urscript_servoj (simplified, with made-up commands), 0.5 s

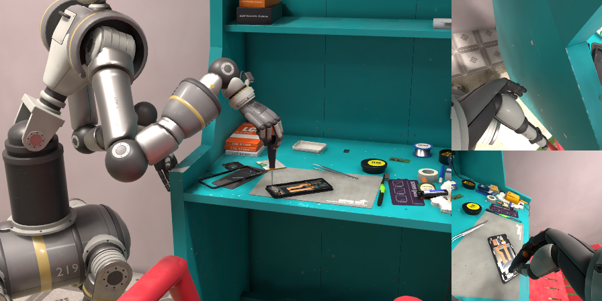R joints 12 50 41 134 34 -100 72, 513 -482 874, 21 9 -97, 43 -91 0, 14, tips 13 25 105, 21 52 106, 6 50 105, -9 37 47, -18 35 43. L joints 33 -1 -69 120 0 -86 133, 356 -233 727, -15 -90 -41, -48 -30 83, 81, tips 13 10 103, 18 -89 104, 3 -89 105, -11 -90 102, -24 -88 86. Torso joints 111. Camera -230 -1834 1407, 39 86 -34, 90 -43 -3
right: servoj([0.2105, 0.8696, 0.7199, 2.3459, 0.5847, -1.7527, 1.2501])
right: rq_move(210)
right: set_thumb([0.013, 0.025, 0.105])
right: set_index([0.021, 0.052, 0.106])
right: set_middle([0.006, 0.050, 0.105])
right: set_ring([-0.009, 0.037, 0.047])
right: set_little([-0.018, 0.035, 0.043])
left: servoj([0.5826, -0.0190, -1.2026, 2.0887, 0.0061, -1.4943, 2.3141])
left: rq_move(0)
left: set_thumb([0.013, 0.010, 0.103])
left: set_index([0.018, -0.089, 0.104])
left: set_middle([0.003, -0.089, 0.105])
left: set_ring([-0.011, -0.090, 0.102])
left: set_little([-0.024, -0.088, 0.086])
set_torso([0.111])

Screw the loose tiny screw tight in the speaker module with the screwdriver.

right: servoj([0.2748, 0.9021, 0.6183, 2.3543, 0.4914, -1.8899, 1.4418])
right: rq_move(255)
right: set_thumb([0.016, 0.035, 0.101])
right: set_index([0.018, 0.042, 0.102])
right: set_ring([-0.009, 0.037, 0.046])
left: servoj([0.5828, -0.0195, -1.2026, 2.0894, 0.0057, -1.4957, 2.3138])
